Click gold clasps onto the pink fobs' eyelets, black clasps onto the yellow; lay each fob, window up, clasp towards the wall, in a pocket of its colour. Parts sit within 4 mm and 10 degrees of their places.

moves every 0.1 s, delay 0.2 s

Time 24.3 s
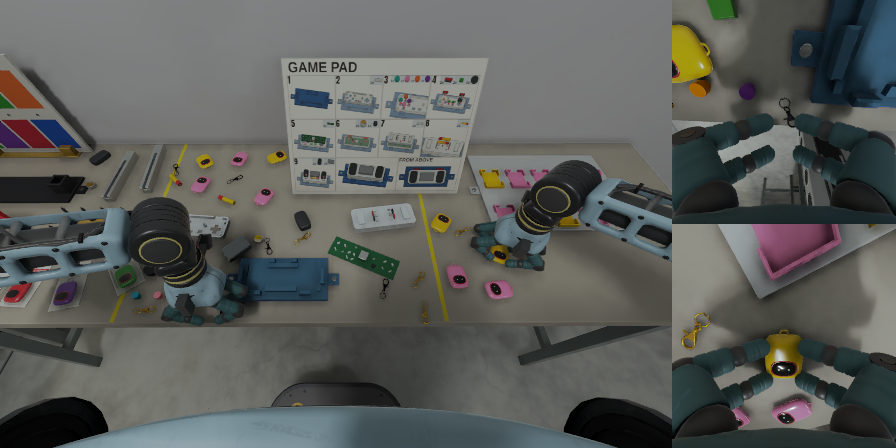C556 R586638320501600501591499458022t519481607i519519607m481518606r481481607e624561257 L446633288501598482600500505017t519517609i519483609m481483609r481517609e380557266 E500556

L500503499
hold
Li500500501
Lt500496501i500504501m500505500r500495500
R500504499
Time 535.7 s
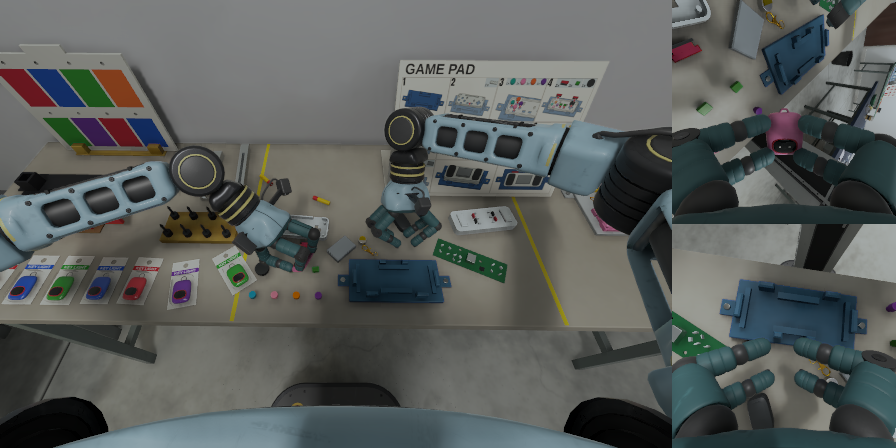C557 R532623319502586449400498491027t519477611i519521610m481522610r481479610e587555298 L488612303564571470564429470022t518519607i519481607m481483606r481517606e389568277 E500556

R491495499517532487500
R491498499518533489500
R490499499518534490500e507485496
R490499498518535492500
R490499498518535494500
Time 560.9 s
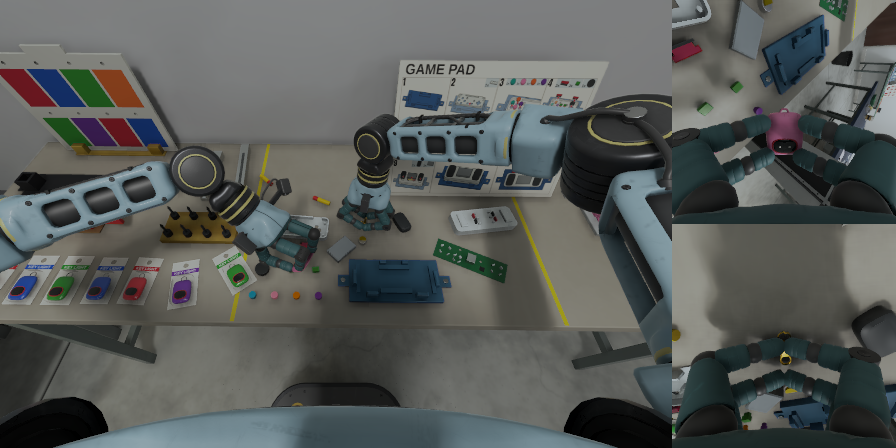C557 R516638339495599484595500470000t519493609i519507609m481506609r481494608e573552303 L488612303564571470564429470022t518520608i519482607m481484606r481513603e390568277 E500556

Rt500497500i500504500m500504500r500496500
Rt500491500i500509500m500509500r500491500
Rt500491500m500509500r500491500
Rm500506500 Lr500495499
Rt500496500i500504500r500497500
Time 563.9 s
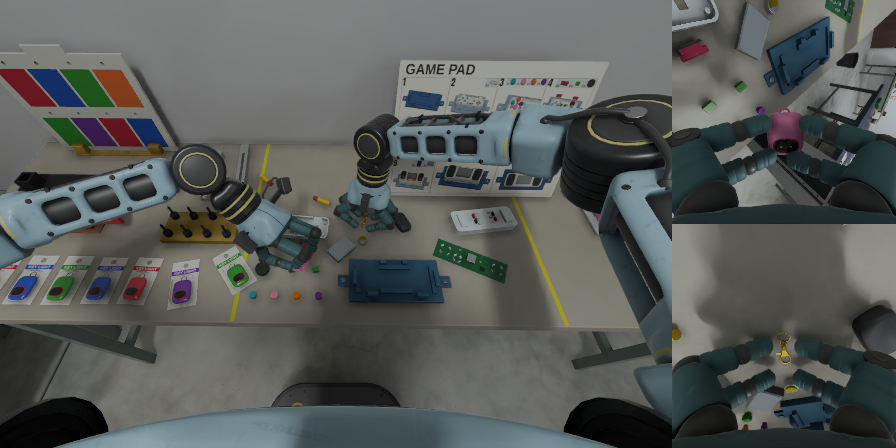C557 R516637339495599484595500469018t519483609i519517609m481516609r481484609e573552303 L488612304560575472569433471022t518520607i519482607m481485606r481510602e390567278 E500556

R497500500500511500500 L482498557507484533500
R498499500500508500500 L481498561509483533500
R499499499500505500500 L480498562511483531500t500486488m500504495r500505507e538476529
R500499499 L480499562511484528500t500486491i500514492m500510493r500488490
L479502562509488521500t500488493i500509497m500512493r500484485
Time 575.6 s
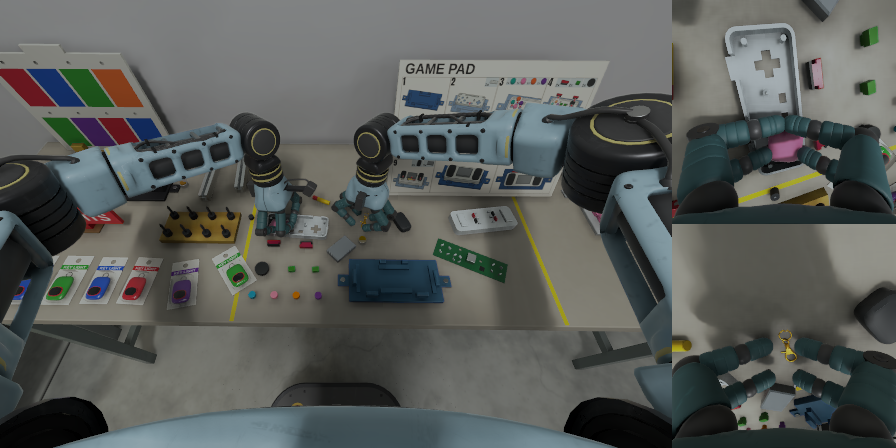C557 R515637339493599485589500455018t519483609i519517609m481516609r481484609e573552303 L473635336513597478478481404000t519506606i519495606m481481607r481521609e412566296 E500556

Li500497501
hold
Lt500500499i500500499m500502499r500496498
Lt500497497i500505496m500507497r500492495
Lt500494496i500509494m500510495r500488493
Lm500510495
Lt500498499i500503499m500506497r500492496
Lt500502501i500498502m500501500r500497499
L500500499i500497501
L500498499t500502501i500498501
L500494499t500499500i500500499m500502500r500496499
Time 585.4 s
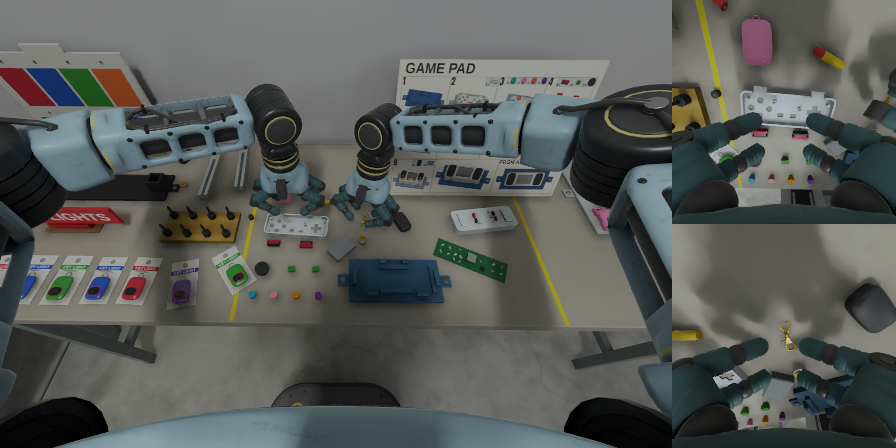C557 R515631339492599485589500455027t519478609i519521609m481521609r481478609e574548302 L480620333499600501600501499038t519527611i519473611m481473612r481528612e413554298 E500556

R519452490503474503500 L504503489e503503501
R530459484504460505500
R537470480505449505500
R541483477506442506500e542493479
R543492477506439505500
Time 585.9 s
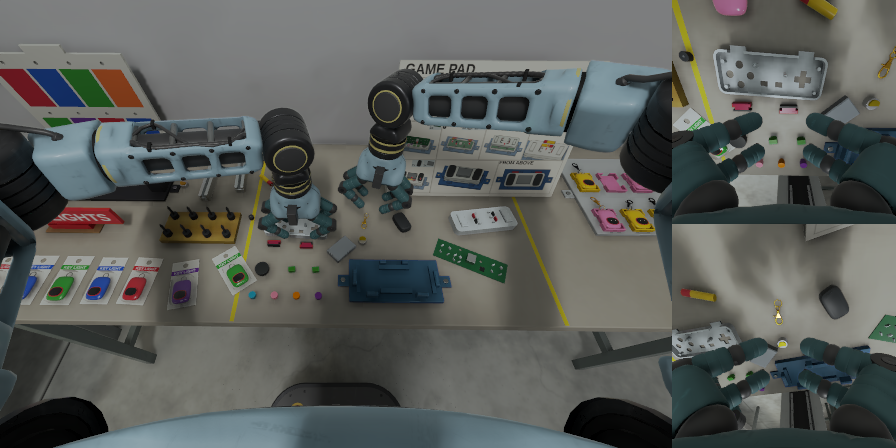C557 R520616337493599487598504480027t519478609i519522609m481522609r481478609e583540299 L483621326499600500600501498038t519527611i519473611m481473612r481528612e413555298 E500556

R543498476506439505500
R544500476505439504500
R544500476505438503500
R544500476505438503500e536505467
R543500476505438502500e533504465 L500499499
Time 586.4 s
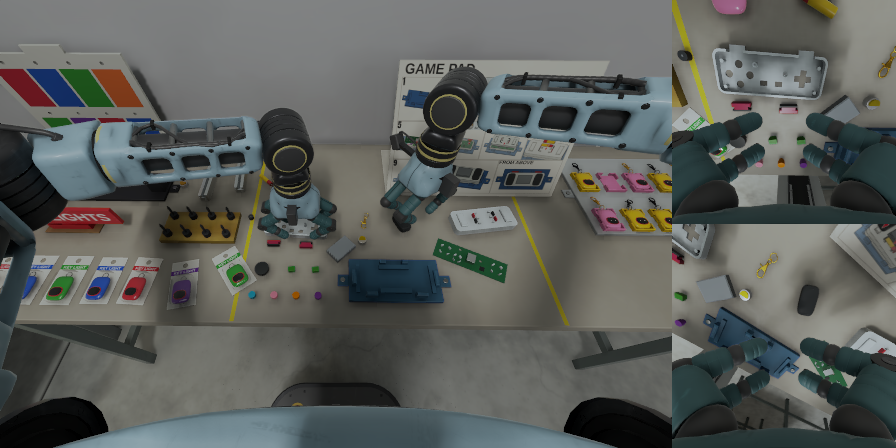C557 R540611327495600492572509569027t519478609i519522609m481522609r481478609e605540286 L483621326499600500600501498038t519527611i519473611m481473612r481528612e413555298 E500556

R543500476504438502500e531506463
R543500476504438501500e529509461
R543500477504438500500e527511459
R543500477504438500500e525510455
R542500477503440499500
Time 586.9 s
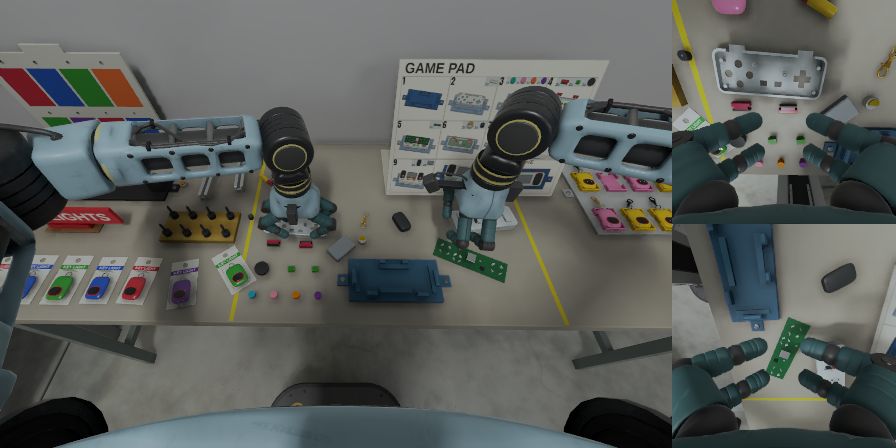C557 R557611318497600496498504600027t519478609i519522609m481522609r481478609e616542272 L483621326499600500600501498038t519527611i519473611m481473612r481528612e413555298 E500556

R537500479502447499500
R530500483502456499500
R520500488501470499500
R510500493500484499500
hold
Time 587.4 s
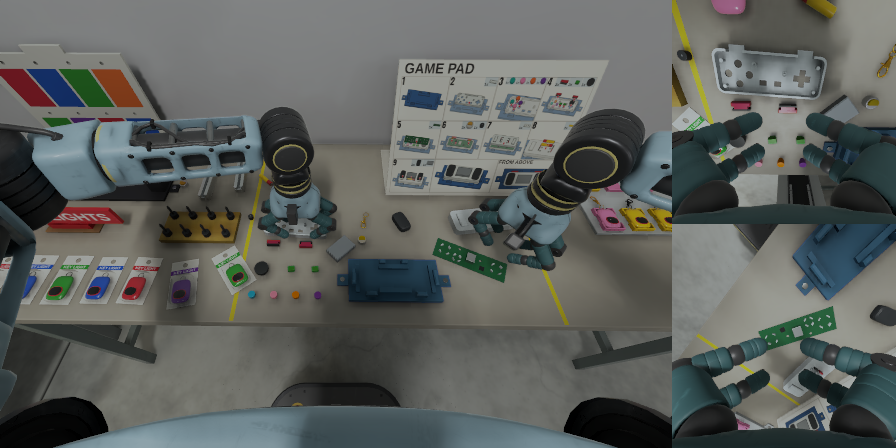C556 R573611310499600500425499566027t519478609i519522609m481522609r481478609e625547254 L483621326499600500600501498038t519527611i519473611m481473612r481528612e413555298 E500556

R501500498500498499500
R500500499
hold
hold
hold
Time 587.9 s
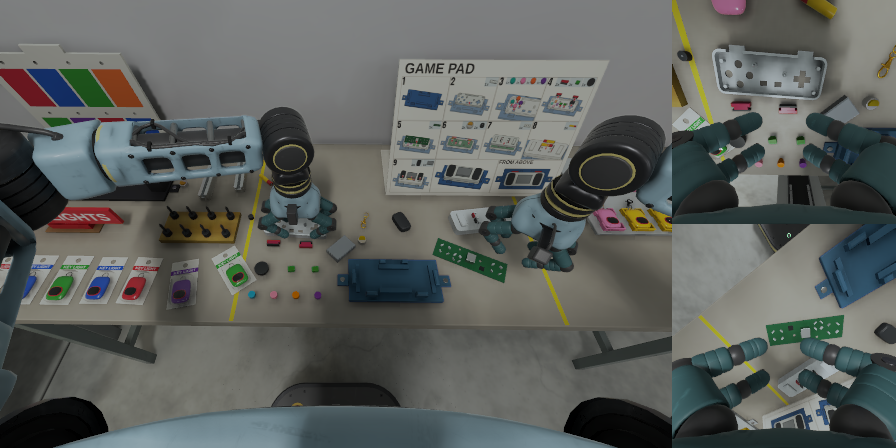C557 R576611308500600500416500555027t519478609i519522609m481522609r481478609e626549250 L483621326499600500600501498038t519527611i519473611m481473612r481528612e413555298 E500556

hold
R498499500
L498500499
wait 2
R499499499
hold
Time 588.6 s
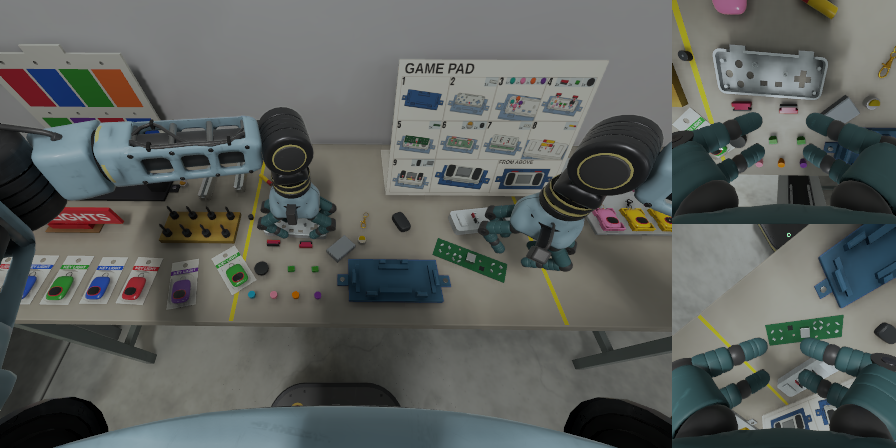C557 R576611308500600500416500555027t519478609i519522609m481522609r481478609e626548251 L483621326499600500600501498038t519527611i519473611m481473612r481528612e413555298 E500556

hold
B503502500
B513506500
B526512500
B537517500
B543520500
B545521500
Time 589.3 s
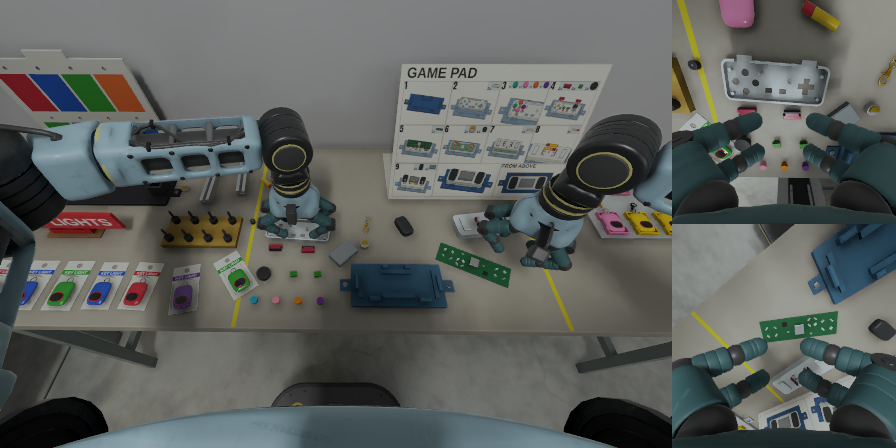C556 R575611309500600501416499555027t519478609i519522609m481522609r481478609e625549253 L482621327499600500600501498038t519527611i519473611m481473612r481528612e412556300 E500556

B542520499
B534516499
B522510500
B509504500
hold
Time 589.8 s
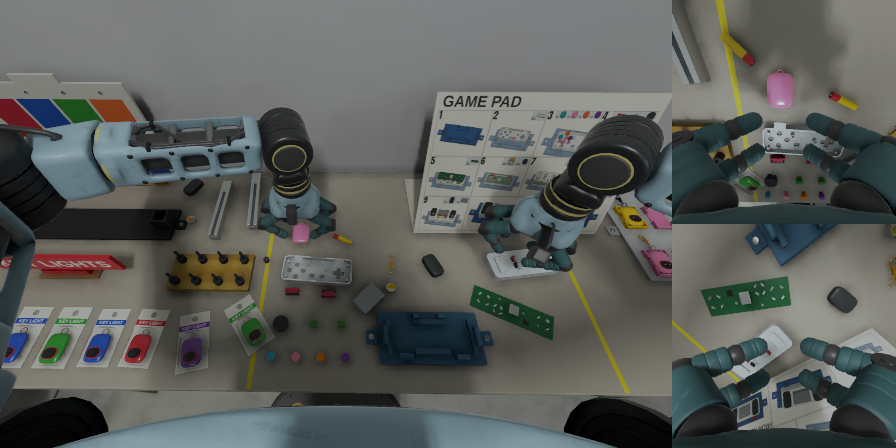C557 R576611308500600500416500555027t519478609i519522609m481522609r481478609e627548249 L483621325499600499600501498038t519527611i519473611m481473612r481528612e413555297 E500556

L501498497
hold
hold
hold
hold
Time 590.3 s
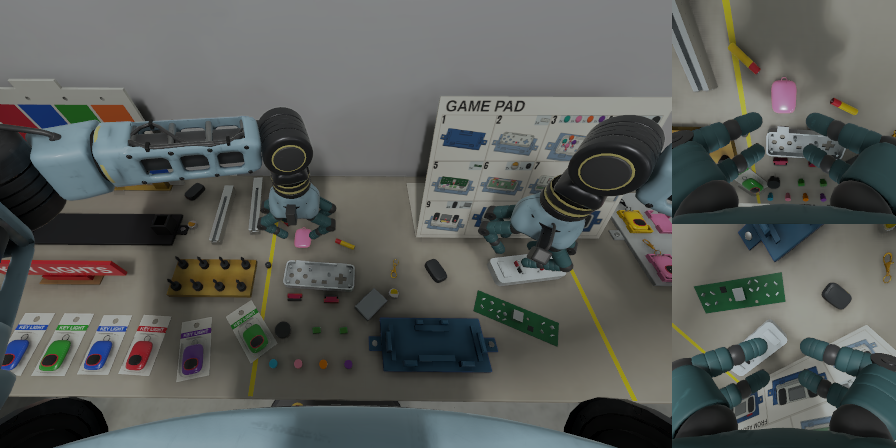C556 R576611308500600500416500555027t519478609i519522609m481522609r481478609e626549251 L483621326499600500600501498038t519527611i519473611m481473612r481528612e412555299 E500556

hold
L499501499
L499506499
L499514500
L499522500
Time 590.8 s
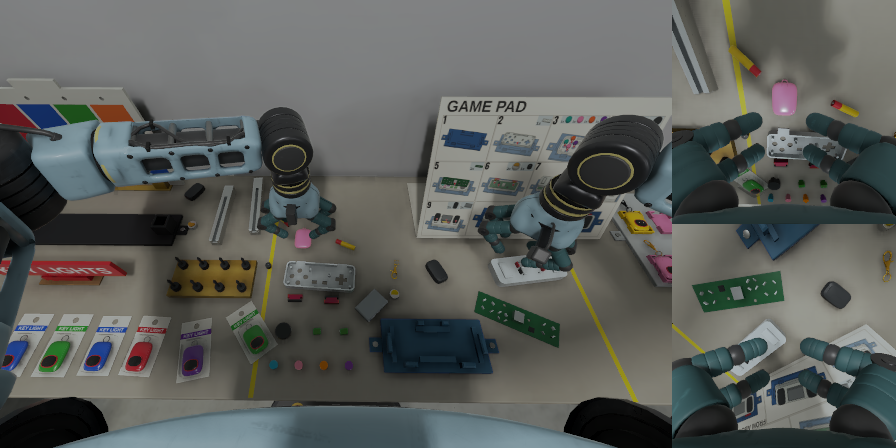C556 R576611308500600500416500555027t519478609i519522609m481522609r481478609e626548251 L483621326499600500600501498038t519527611i519473611m481473612r481528612e412555298 E500556

L499529500
L499533499
L499530499
L499525499
L499516499
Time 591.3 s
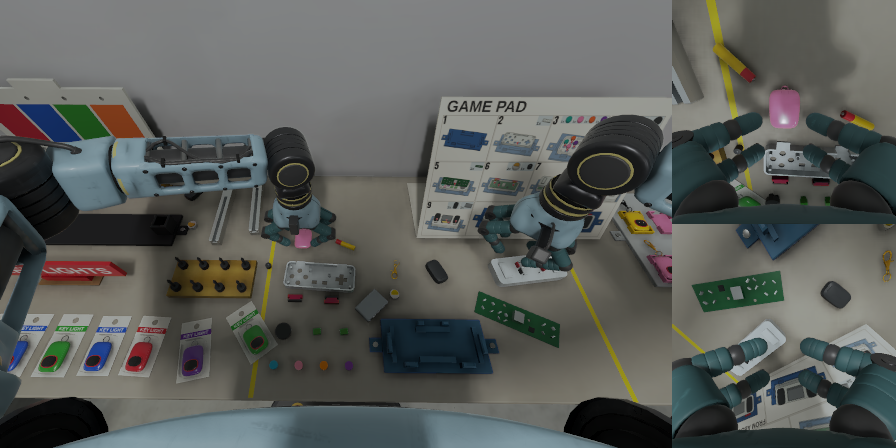C557 R576611308500600500416500555027t519478609i519522609m481522609r481478609e626548251 L483631326499600500600501499038t519527611i519473611m481473612r481528612e414560298 E500556

hold
hold
hold
hold
L499499499t500497498i500503498m500503498r500497498
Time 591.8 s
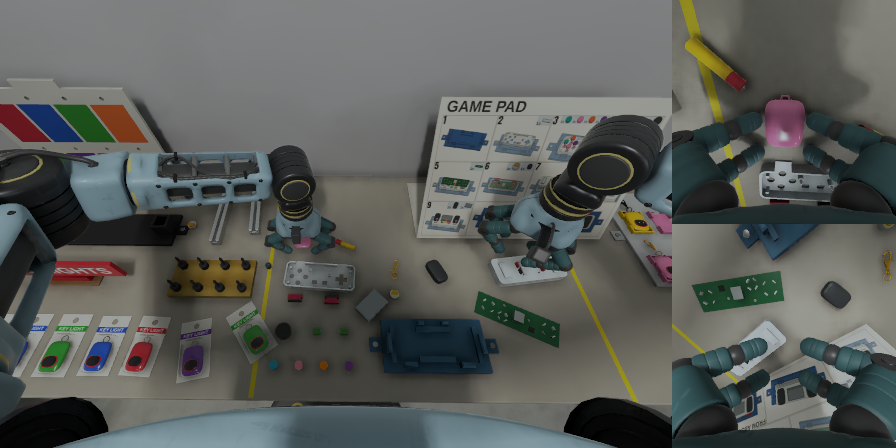C557 R576611308500600500416500555027t519478609i519522609m481522609r481478609e626548251 L483637326499600500600501499038t519527611i519473611m481473612r481527612e414563298 E500556

hold
Lt500497498m500503498r500497498
Lt500497499i500503499m500503499r500497499
Lt500496499i500504499m500503499r500497499
Lt500495500i500504500m500504500r500496500
Lt500501500i500501500m500505500r500495500
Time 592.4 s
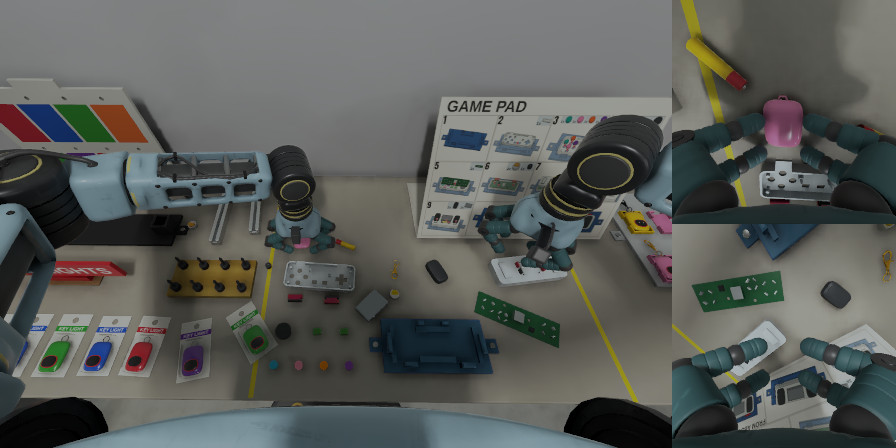C557 R576611308500600500416500555027t519478609i519522609m481522609r481478609e626548251 L482637326499600500600501499030t519523609i519476609m481476610r481523610e414563298 E500556

Lm500505500r500495500
Lm500505500r500495500
Lm500505500r500495500
Lm500505500r500495500
Lm500505500r500495500
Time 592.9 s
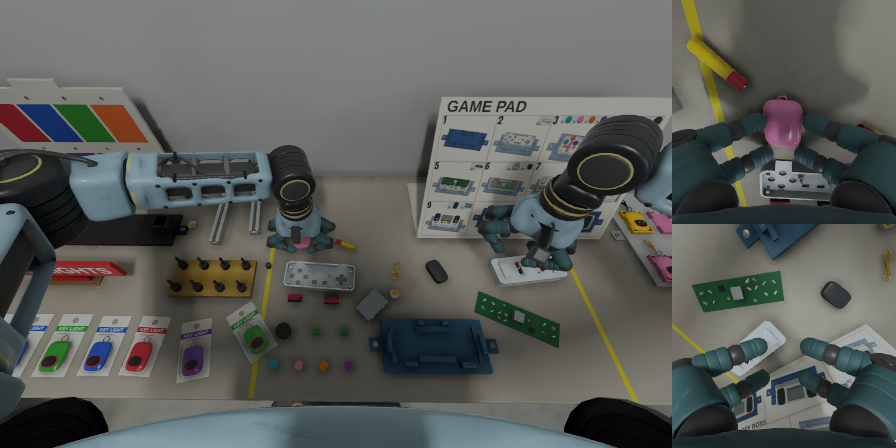C557 R576611308500600500416500555027t519478609i519522609m481522609r481478609e626548251 L482637326499600500600501499031t519524609i519477609m481483609r481517609e414563298 E500556

Lm500505500r500495500
Lm500505500r500495500
Lm500505500r500495500
Lm500505500r500495500
Lm500505500r500495500
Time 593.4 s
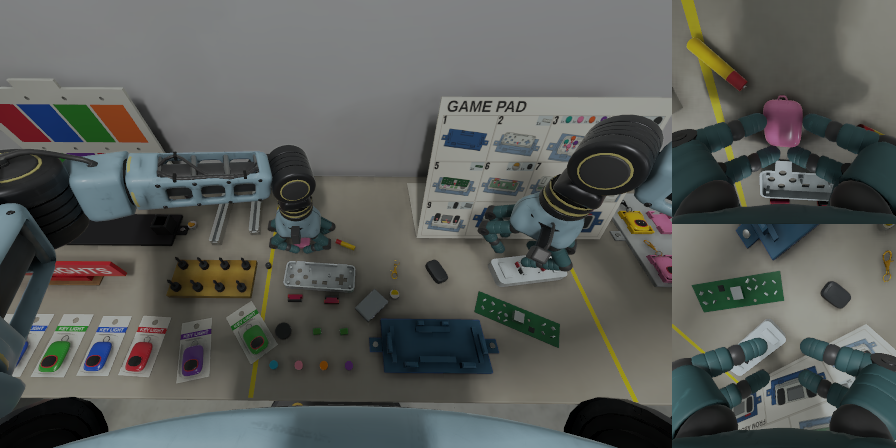C557 R576611308500600500416500555027t519478609i519522609m481522609r481478609e626548251 L482637326499600500600501499031t519524609i519477609m481489609r481511609e414563298 E500556

Lt500498499i500503498m500502498r500498498
Lt500496498i500505497m500503497r500497497
hold
Li500505499
Lt500497499i500505498m500503498r500497498
